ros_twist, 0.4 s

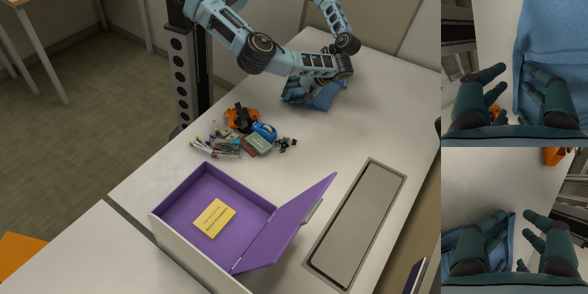R 402 -120 783, -64 -6 -76, -75 -13 65, 26, tips 19 -21 131, 19 21 131, -19 21 131, -19 -22 131. L 391 10 783, -63 -12 -77, 76 9 -64, 25, tips 19 21 131, 19 -21 131, -19 -20 131, -19 20 131. Base. Camera 611 -1036 1563, -31 56 -77, 88 48 0

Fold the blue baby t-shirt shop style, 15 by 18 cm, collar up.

right_twist: {linear: {x: -0.017, y: -0.001, z: -0.002}, angular: {x: 0.00, y: 0.00, z: 0.00}}
right_gripper: {position: 0.026}
right_thumb: {thumb_x: 0.000, thumb_y: 0.000, thumb_z: 0.000}
right_index: {index_x: 0.000, index_y: 0.000, index_z: 0.000}
right_middle: {middle_x: 0.000, middle_y: 0.000, middle_z: 0.000}
right_ring: {ring_x: 0.000, ring_y: 0.000, ring_z: 0.000}
left_twist: {linear: {x: -0.018, y: -0.002, z: -0.003}, angular: {x: 0.00, y: 0.00, z: 0.00}}
left_gripper: {position: 0.026}
left_thumb: {thumb_x: 0.000, thumb_y: 0.000, thumb_z: 0.000}
left_index: {index_x: 0.000, index_y: 0.000, index_z: 0.000}
left_middle: {middle_x: 0.000, middle_y: 0.000, middle_z: 0.000}
left_ring: {ring_x: 0.000, ring_y: 0.000, ring_z: 0.000}
cmd_vel: {linear: {x: 0.000, y: 0.000}, angular: {z: 0.000}}
